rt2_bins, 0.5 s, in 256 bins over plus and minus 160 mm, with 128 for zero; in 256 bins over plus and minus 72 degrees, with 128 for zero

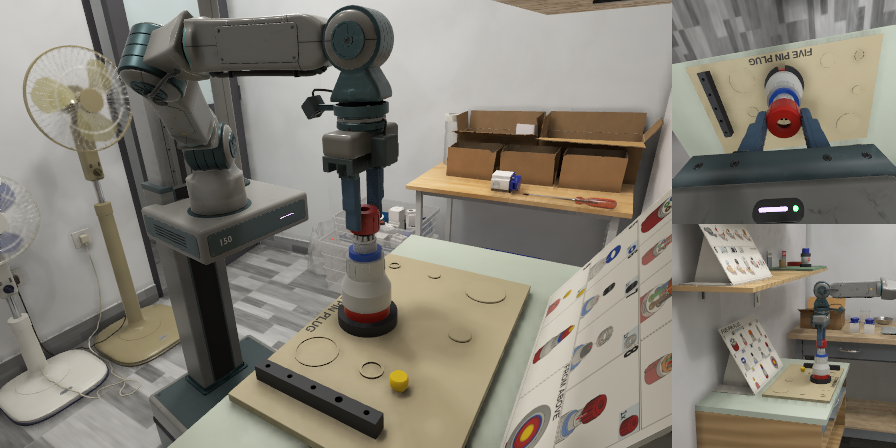R 650 -134 187, 0 0 -100, -6 100 0, 42. Camera 980 -554 394, -63 68 -38, 75 66 -6

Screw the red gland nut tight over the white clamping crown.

0 128 128 119 128 128 128 182
